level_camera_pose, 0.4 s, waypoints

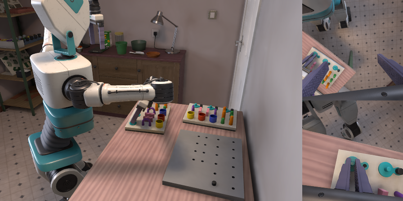R -100 710 1167, -44 89 8, 17 0 99, 10. L -304 341 1386, 0 100 0, -56 0 83, 128. Camera 1555, 0 45 89, 100 0 0
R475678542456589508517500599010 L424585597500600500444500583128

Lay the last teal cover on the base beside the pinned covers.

R475678542456589508517500599023
